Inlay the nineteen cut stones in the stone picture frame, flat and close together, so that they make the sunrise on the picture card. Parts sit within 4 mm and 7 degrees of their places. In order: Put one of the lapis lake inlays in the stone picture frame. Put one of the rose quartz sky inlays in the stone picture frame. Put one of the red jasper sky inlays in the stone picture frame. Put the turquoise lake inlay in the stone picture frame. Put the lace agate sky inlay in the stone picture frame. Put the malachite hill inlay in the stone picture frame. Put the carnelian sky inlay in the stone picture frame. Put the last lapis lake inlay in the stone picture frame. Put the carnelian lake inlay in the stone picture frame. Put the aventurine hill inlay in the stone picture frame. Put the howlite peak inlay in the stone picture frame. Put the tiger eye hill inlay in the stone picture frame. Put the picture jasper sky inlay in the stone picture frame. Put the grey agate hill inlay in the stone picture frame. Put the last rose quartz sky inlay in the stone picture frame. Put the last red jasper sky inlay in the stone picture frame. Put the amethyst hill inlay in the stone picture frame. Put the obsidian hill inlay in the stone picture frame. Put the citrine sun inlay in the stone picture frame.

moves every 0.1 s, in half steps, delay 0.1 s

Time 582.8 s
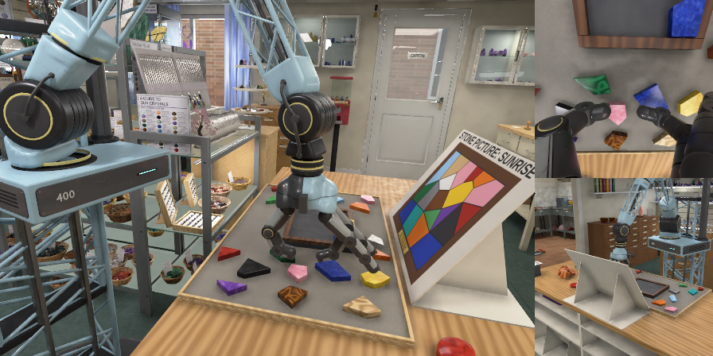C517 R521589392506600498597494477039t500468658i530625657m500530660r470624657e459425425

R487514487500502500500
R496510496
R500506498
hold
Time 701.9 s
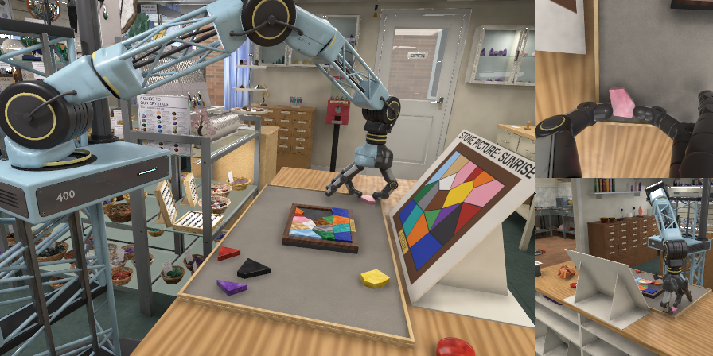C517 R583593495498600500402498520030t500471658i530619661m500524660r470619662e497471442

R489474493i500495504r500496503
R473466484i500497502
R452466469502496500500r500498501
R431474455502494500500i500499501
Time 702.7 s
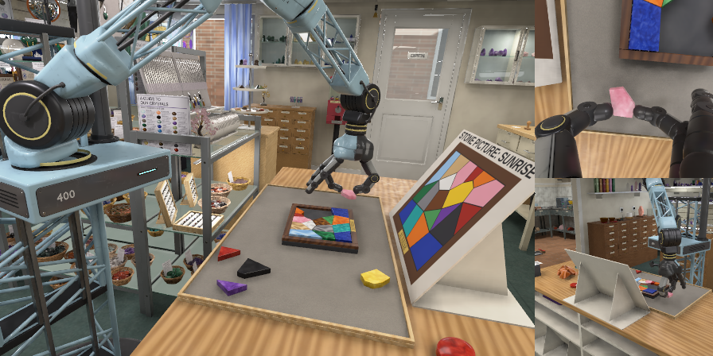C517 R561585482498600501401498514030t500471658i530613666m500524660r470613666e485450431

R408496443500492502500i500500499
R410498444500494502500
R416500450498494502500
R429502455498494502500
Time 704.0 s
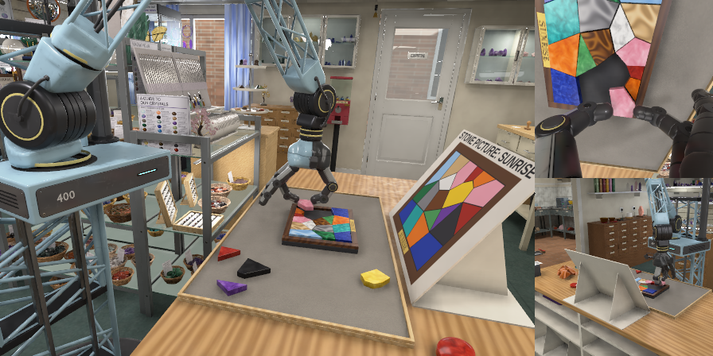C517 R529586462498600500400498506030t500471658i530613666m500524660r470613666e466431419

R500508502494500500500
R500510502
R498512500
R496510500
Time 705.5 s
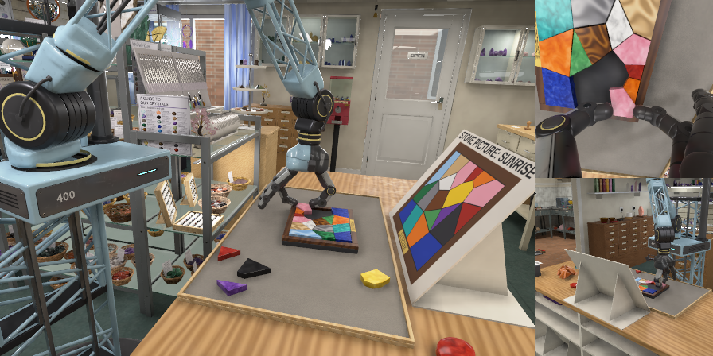C517 R528589463498600498400498506030t500471658i530613666m500524660r470613666e468432422

Rt500498500m500502500
Rt500498500i500506496m500504500r500506496
Ri500508495r500508494
Ri500508494r500508493
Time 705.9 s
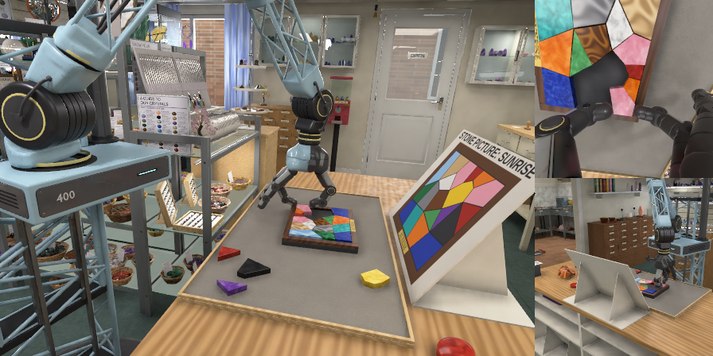C517 R528589463498600498400498506033t500470658i530614665m500526660r470615665e468432422

Ri500505496r500506495
Ri500503497
hold
Rr500501499
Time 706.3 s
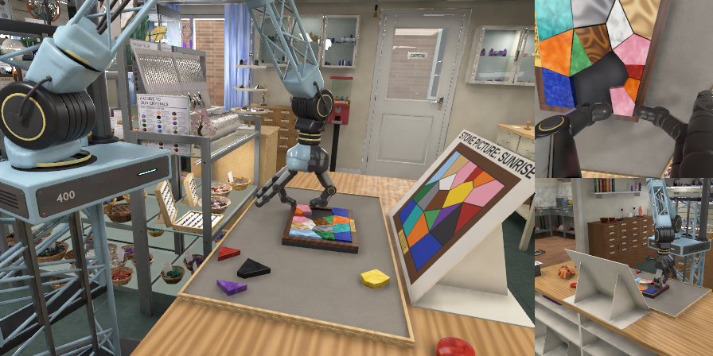C517 R528589463498600498400498506036t500469658i530621661m500529660r470624657e468432422

Ri500505496
hold
Ri500503497
R498496498500502500500t500499500m500501500
R496488494
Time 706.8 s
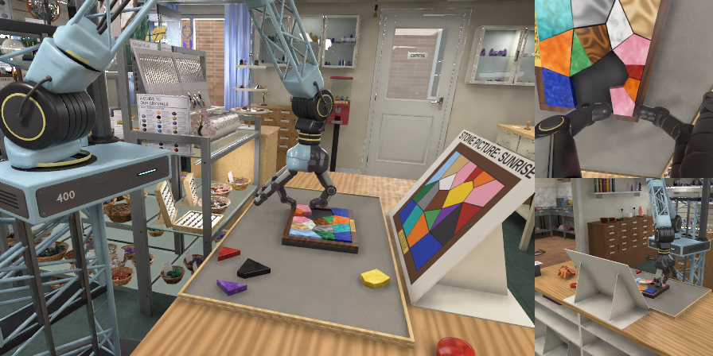C517 R528589463498600498400498506036t500469658i530624657m500529660r470625657e468432422

R487484483500508500500
R473486466502516500500
R458488447502524500500
R443492430500530500500
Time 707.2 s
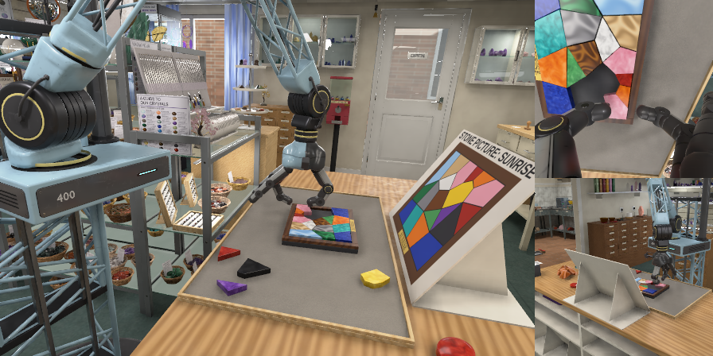C517 R524586458498600498401498515038t500468658i530625657m500530660r470625657e464429420

R436494422500534500500e449464482
R432498419502536502500e448466480
R432498415502538502500
R432500415500538502500
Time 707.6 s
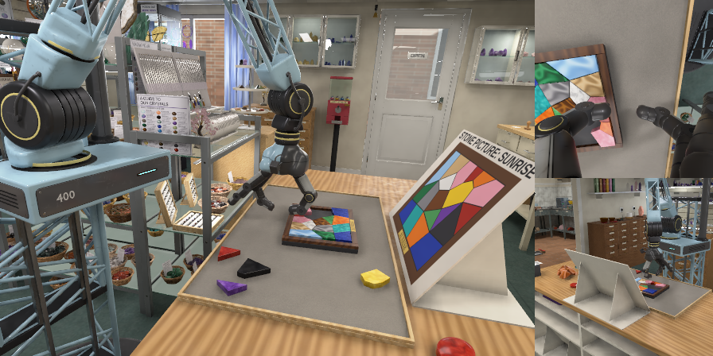C517 R510585441497600500408498539038t500468658i530625657m500530660r470625657e453422416

R432500417500536500500
R432502417500538500500
R432502417500538500500
R434504419500536502500
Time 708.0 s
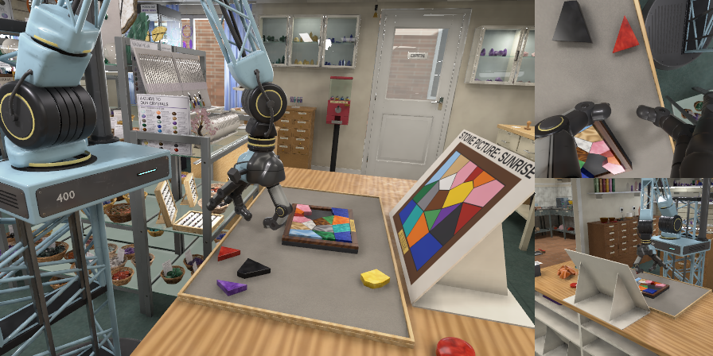C517 R495586424498600501423498564038t500468658i530625657m500530660r470625657e443416410

R440506426500532502500
R449510436500528500500
R460514453500522500500
R474520470500514500500
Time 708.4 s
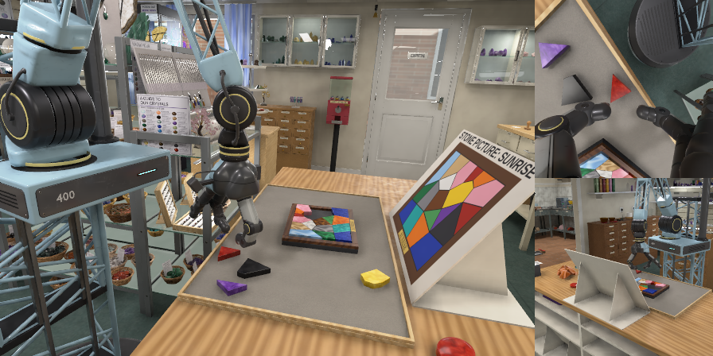C517 R483587409499600502440497580038t500468658i530625657m500530660r470625657e435413405

R487520483
R495516492498502502500
hold
R500502502
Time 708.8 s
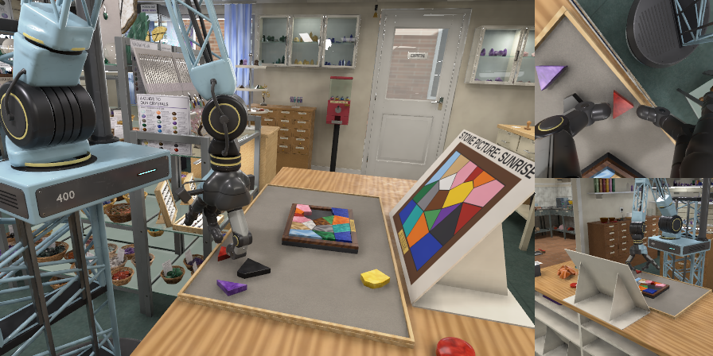C517 R480591406498600502443497582038t500468658i530625657m500530660r470625657e437415403

R500500500
hold
hold
R500506500t500504500m500496500
R500512502t500506500m500495500
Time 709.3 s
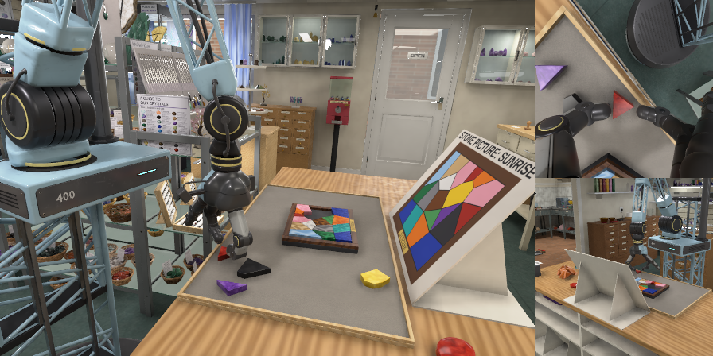C517 R480591406498600502443497582038t500468658i530625657m500530660r470625657e438415403

R500510502m500495500
Rm500495500
Rt500502500m500495500
Rt500499499i500498501m500498499r500498501
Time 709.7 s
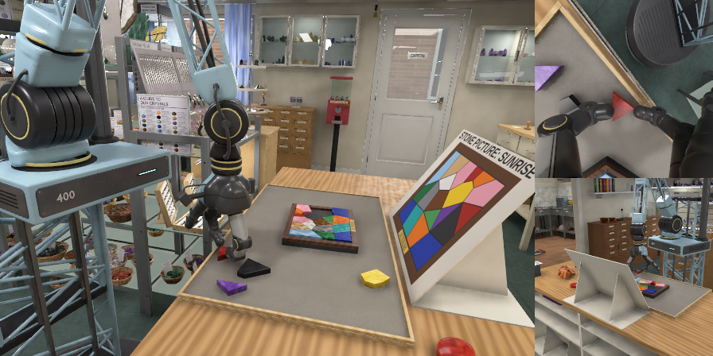C517 R480593406498600502443497582028t500473658i530625657m500524661r470625657e440416403

Ri500494505r500494505
Ri500494505r500494505
Rt500502499m500497499
R500490500i500495504r500495504
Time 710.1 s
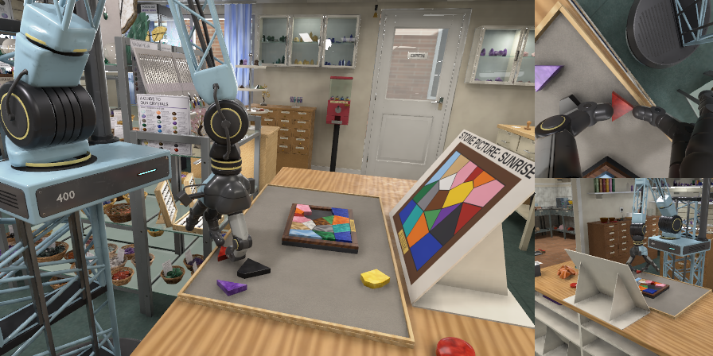C517 R480593406498600502443497582028t500472658i530619661m500523660r470619661e440416403

R502478502i500495504r500495504
R513466513m500497499
R528460530500498500500i500497502r500497502
R552464552500496500500e496492532
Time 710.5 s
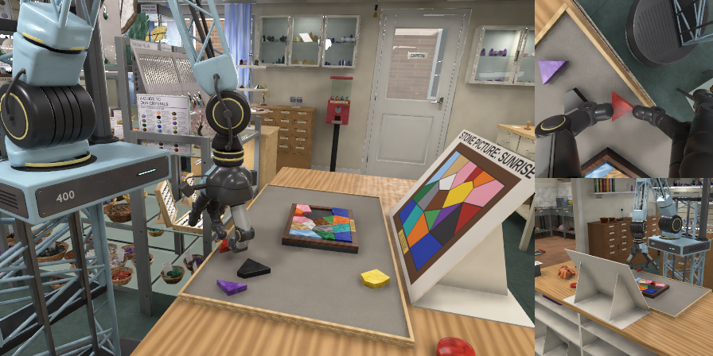C517 R482587408498600502443497582028t500472658i530614665m500523660r470614665e436414404

R567476571500496500500
R578486583500494500500
R580492584500494500500
R582494584502494500500
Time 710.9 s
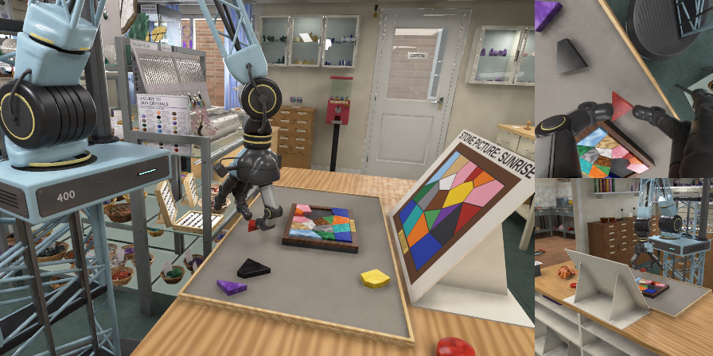C517 R497583423498600501440498580028t500472658i530613666m500523660r470613666e439414411

R582498586502494500500
R582500584500494498500
R580500584500494498500e551528538
R578500585502494498500e551530538
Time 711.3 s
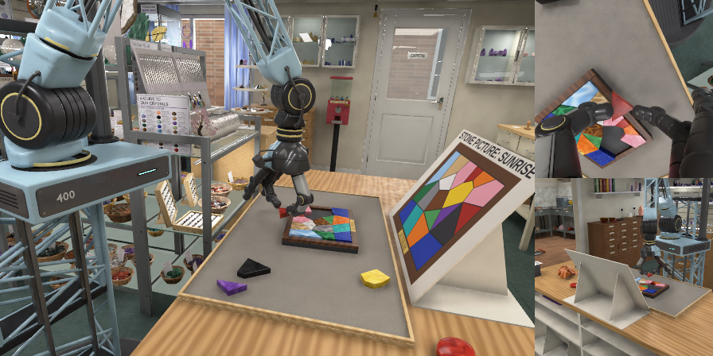C517 R515582441498600501437498577028t500472658i530613666m500523660r470613666e450419417

R576502581502494498500
R567504569500494498500
R556506558
R541508543502498498500
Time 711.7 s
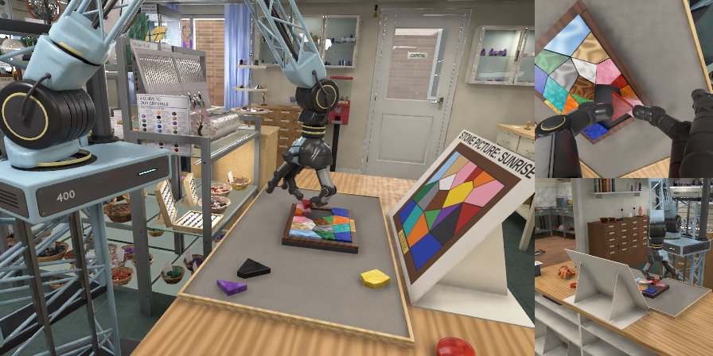C517 R530583457498600501434498575028t500472658i530613666m500523660r470613666e461426425

R526512528502498500500
R515512513
R504510506
hold
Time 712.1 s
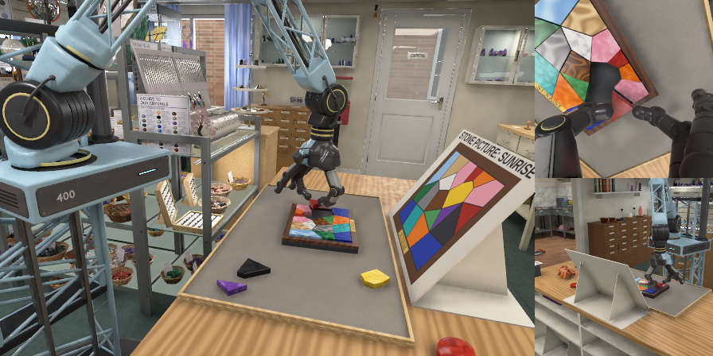C517 R536586463498600502433497574028t500472658i530613666m500523660r470613666e467431427

hold
R500500498500500498500
hold
hold
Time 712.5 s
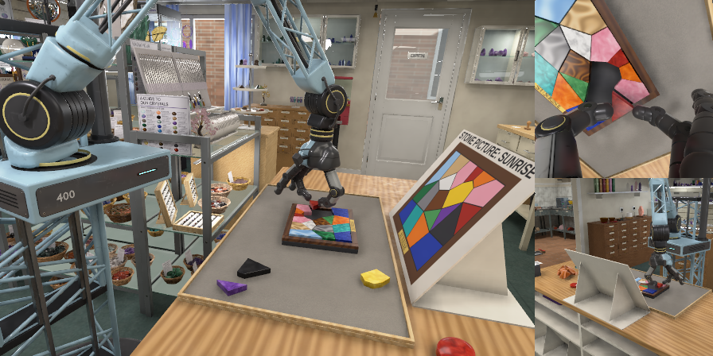C517 R536586462499600502433498574028t500472658i530613666m500523660r470613666e467431428

R500502500
R500506500
R500510500
R498512500
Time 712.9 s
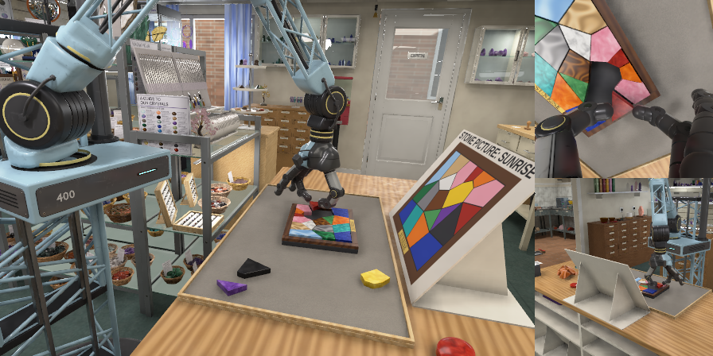C517 R536587463499600502433498574028t500472658i530613666m500523660r470613666e467431428

R498510500
R496506502
hold
hold
